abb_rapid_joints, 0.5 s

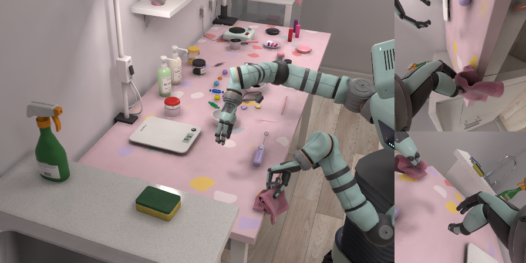R joints 108 74 -54 83 116 -71 16, 734 -219 98, 14 11 -98, 77 61 18, 36, tips 13 15 104, 18 64 105, 3 64 105. L joints 88 16 -28 100 46 -123 32, 688 10 33, 51 44 -74, -71 70 -7, 0, tips 6 -33 104, 13 -48 105, 5 -38 53. Torso joints 16. Camera 1295 818 917, -34 -76 -56, -92 40 1
T_ROB_R: MoveAbsJ [108.0,74.2,-54.2,82.9,116.1,-71.1,16.0], vmax, fine, tool0;
T_ROB_R: g_MoveTo 35.8;
T_ROB_R: Set_thumb [12.8,15.4,104.2];
T_ROB_R: Set_index [17.7,63.7,105.4];
T_ROB_R: Set_middle [3.4,64.0,104.8];
T_ROB_L: MoveAbsJ [87.9,15.9,-27.9,100.4,45.8,-122.6,32.3], vmax, fine, tool0;
T_ROB_L: g_MoveTo 0.0;
T_ROB_L: Set_thumb [6.4,-33.0,103.9];
T_ROB_L: Set_index [13.4,-47.8,105.1];
T_ROB_L: Set_middle [5.2,-38.2,52.6];
Set_torso [15.8];

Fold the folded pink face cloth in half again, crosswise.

T_ROB_R: g_MoveTo 36.1;
T_ROB_R: Set_thumb [12.9,15.2,104.2];
T_ROB_R: Set_index [17.6,63.9,105.3];
T_ROB_R: Set_middle [3.5,64.1,104.8];
T_ROB_L: MoveAbsJ [94.4,13.6,-32.5,85.6,41.9,-113.4,28.9], vmax, fine, tool0;
T_ROB_L: g_MoveTo 0.3;
T_ROB_L: Set_thumb [16.0,-59.5,91.2];
T_ROB_L: Set_index [18.8,-22.8,92.1];
T_ROB_L: Set_middle [5.1,-38.3,52.6];
